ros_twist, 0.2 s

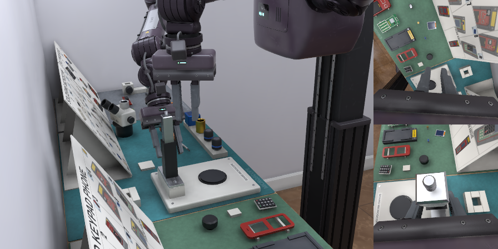R 449 56 127, 1 61 -79, 100 0 0, 46. L 465 268 311, -1 0 -100, 88 -47 0, 20. Base. Camera 686 956 595, -28 -88 -39, -95 32 -4

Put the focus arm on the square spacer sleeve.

right_twist: {linear: {x: 0.003, y: -0.017, z: 0.025}, angular: {x: 0.00, y: 0.00, z: 0.00}}
right_gripper: {position: 0.046}
left_twist: {linear: {x: 0.002, y: 0.000, z: -0.001}, angular: {x: 0.00, y: 0.00, z: 0.00}}
left_gripper: {position: 0.020}
cmd_vel: {linear: {x: 0.000, y: 0.000}, angular: {z: 0.00}}
